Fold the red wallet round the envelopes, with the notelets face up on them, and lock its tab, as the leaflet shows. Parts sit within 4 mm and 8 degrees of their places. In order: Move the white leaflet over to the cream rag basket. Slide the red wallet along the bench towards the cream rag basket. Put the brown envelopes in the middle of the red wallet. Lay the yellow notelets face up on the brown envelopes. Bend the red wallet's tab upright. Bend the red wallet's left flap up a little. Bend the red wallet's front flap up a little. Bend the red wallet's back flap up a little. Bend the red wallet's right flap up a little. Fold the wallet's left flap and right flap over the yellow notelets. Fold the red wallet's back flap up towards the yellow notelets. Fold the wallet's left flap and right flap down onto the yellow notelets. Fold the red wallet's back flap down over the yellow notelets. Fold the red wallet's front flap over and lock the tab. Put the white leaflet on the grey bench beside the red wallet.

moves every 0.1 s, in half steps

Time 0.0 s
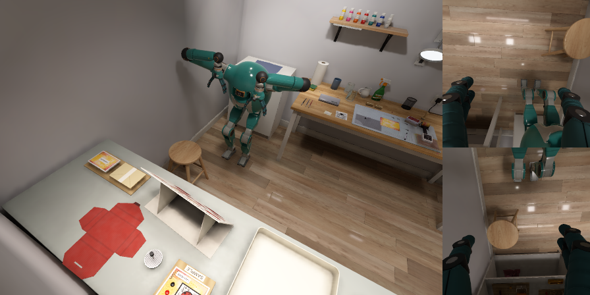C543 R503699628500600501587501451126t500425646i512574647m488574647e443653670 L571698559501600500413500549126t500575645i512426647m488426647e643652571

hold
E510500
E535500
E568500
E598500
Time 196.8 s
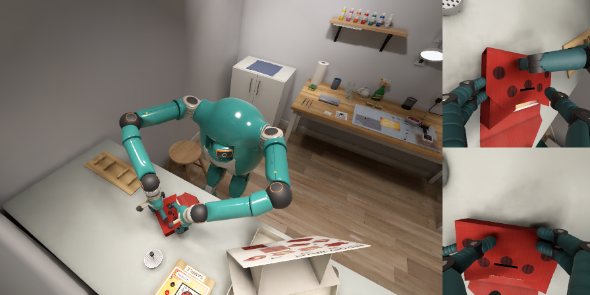C543 R442735379502600498431503572059t500461638i512537638m488537638e408650441 L463730372449579533457443570089t500553645i512447646m488447647e561654356

Rm500518503 L502500494
L505500490i500503500
L507500487i500502501m500501500
L511496485500498498500i500500501m500499500
L515490485i500499500
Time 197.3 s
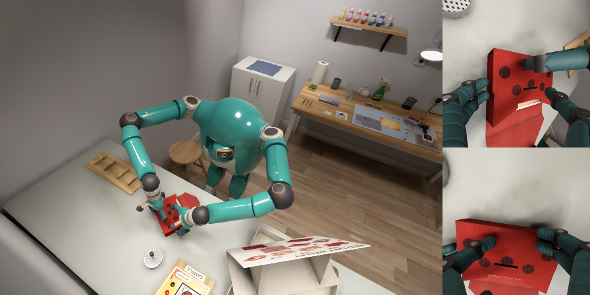C543 R442735379502600498431503572059t500462638i512537638m488537638e408650441 L465730369449579533457443570087t500554645i512449647m488449647e563654356

L518488496492498499500
Rm500518504 L525488514478498498500e507434509
L524488528470496498500
L520488530472496498500
L518498530476496498500
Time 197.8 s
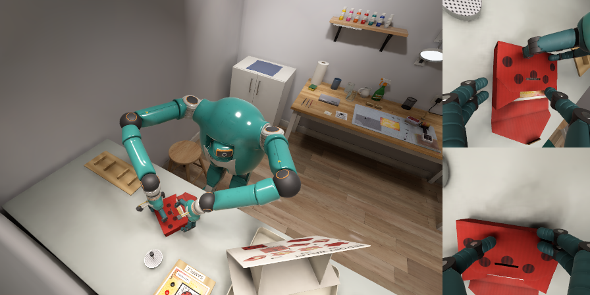C543 R442735379502600498431503572060t500461638i512537638m488539638e408649441 L471727373449584516454457578088t500554645i512448646m488448647e564637359

Rm500516503 L514496527476496498500e461426529
L513500531476498496500e470452522
Rm500513503 L511508533476498496500
Rm500512503 L505512533474496498500
Rm500511503 L501514534474494500500e485542487
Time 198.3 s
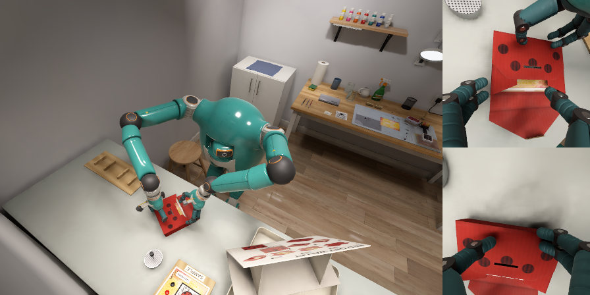C543 R442735379502600498431503572061t500461638i512537638m488542638e408649441 L475728381451587496451477584088t500554645i512448646m488448647e557629362

L500516544468494499500e463546491
Rm500510503 L504524554460494497500
Rm500509503 L498530550464494499500
Rm500508503 L493538536474496500500
Rm500508503 L492540521484498499500
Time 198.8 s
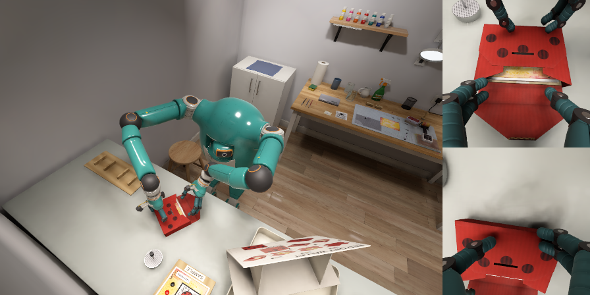C543 R442735379502600498431503572061t500461638i512537638m488541638e408649441 L475734392452582469448502585088t500554645i512448646m488448647e541642363

Rm500507503 L493538513490498499500
L496532506494498500500
Rm500506503 L498526502
Rm500506503 L500520498
Rm500506503 L500520498e494510501
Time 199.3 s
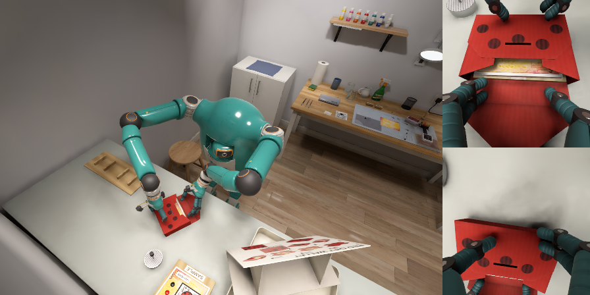C543 R442735379501600498431502572060t500462637i512537638m488540638e408649441 L474740394452580464447506584088t500553645i512448646m488447646e535649364

Rm500505503 L500522498
hold
Rm500504503
Lt500502501
Rm500504503 Lm500502501
R500520504 Lm500503501
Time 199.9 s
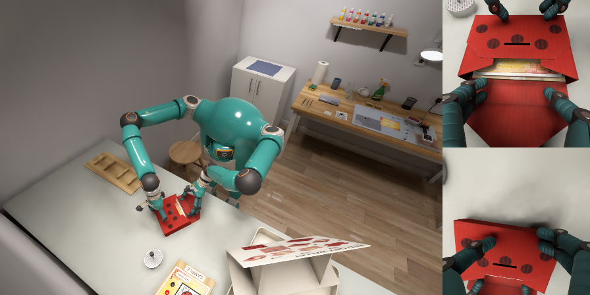C543 R442735379501600498431502572060t500461637i512537638m488540638e408649441 L474740394451580464447506585088t500552645i512448646m488446646e534649365

R502518504m500503503 Lt500503501
hold
R504518504 Lm500504502
R505518506
Rm500502504 Lt500504500
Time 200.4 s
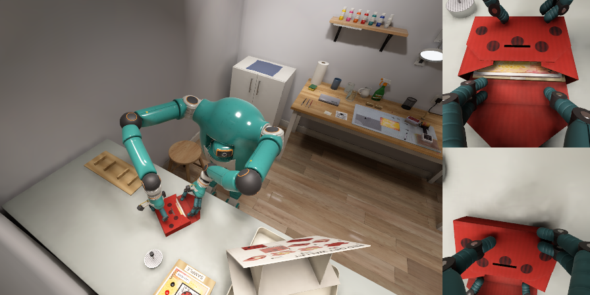C543 R443735380501600498431502572060t500461637i512537638m488539638e408649441 L474740394452580464447506585088t500552646i512448646m488447647e535649365

R504518504
R504518504 Lm500504501
Rm500502503 Lt500504500
R504520504 Lm500504501
hold
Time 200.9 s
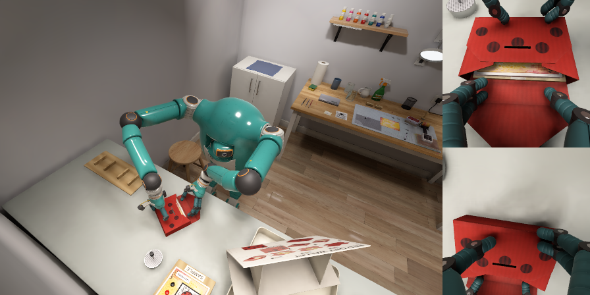C543 R443735381501600498431502572060t500461637i512537638m488539638e408649441 L474740394452580464447506585088t500553646i512448646m488447647e534649365

Lt500504500
Lm500504501
Rm500501503
hold
L500516496t500504500
L500510498m500505501
R502518502 L500498498502500498500t500504500m500504501
L500486498504498498500
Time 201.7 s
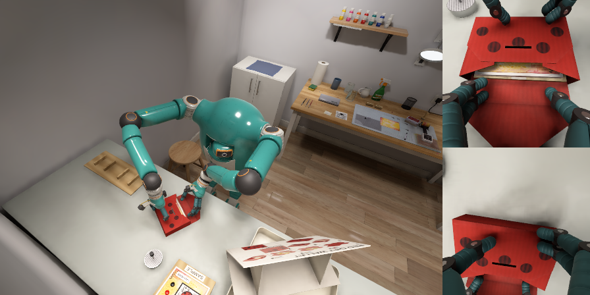C543 R444735381501600498431502572060t500461637i512537638m488538638e408649441 L474740394453580464447506585090t500555646i512448646m488449647e535648364

L504468496514492503500t500500499
L511454493528484506500t500497500m500498499e558464483
L519454492537478509500m500497499e576466478
L523458494543474512500e588476477
Rm500501504 L532468501549470512500
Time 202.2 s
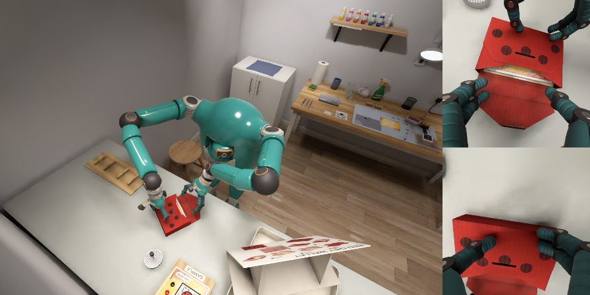C543 R444735381501600498431502572060t500461637i512537638m488538638e408649442 L478729393452585478435482574088t500554646i512448646m488449647e550641360

L542476503555468515500m500499500
L546486504557466515500
L544490504555466515500
L532502505547472512500e582522501
Rm500500503 L520516502539478509500
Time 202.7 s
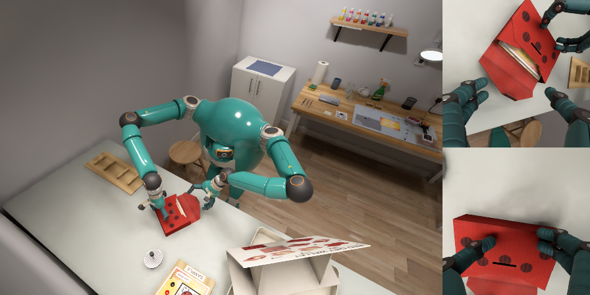C543 R444735381501600498431502572060t500461637i512537638m488539639e408649442 L488725395444583503423446534088t500554646i512448646m488448647e578645357

L512522499530482506500
L508522499522486506500
L504514500512492503500
hold
Rm500500502
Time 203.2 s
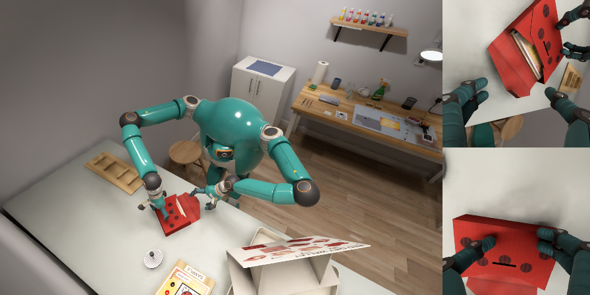C543 R444735381501600498431502572060t500461638i512537638m488538638e408649442 L490729396440579511423439515088t500554646i512448646m488448647e585651357

hold
hold
L496506500
L490512501
L482518501502500500500
L478518500
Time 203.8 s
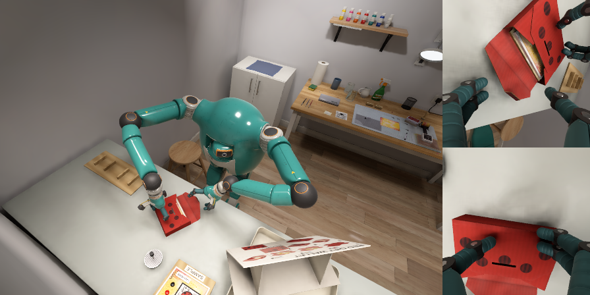C543 R444735381501600498431502572060t500461638i512537638m488538638e408649442 L488731396440579511423439515088t500554646i512448646m488448647e583653357

L470512498
L466506495
Rm500500503 L467502491
L471502492e470492498
L475500492e474492500
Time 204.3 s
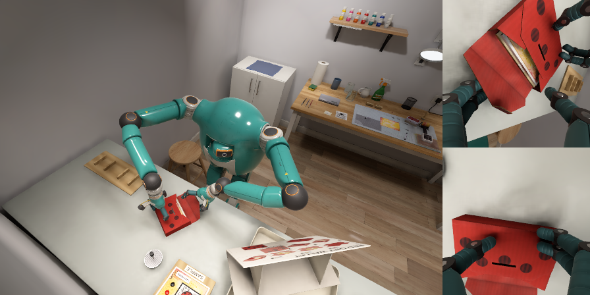C543 R444735381501600498431502572060t500461637i512537638m488538638e408649442 L480732395440579512423439515089t500554646i512448646m488448647e575654356

Ri500500501 L481500492
L484494495
L488492495
L491486493
L493484493i500503501
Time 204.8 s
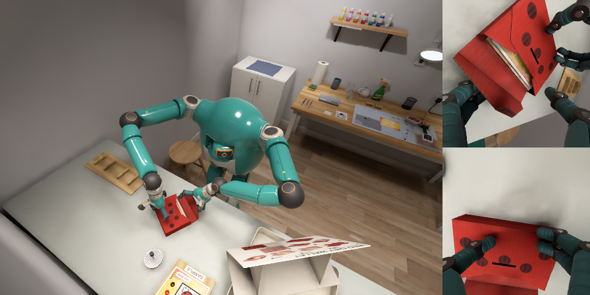C543 R444735381501600498431502572060t500461637i512538638m488538638e408649442 L477731393440579512422439515090t500554646i512445646m488448647e572652356

L493484493i500504501
L492488495i500505501
L494494496i500506501
L498498498
Ri500500499m500500504 Li500506501
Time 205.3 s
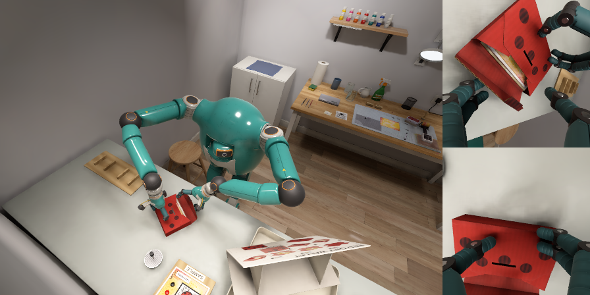C543 R444735381501600498431502572060t500461637i512538638m488538638e408649442 L476728393440579511422439515089t500554646i512446647m488448647e571650356

hold
Li500506500
L498500500500502500500
L496498500498506498500
L492496499499510494500
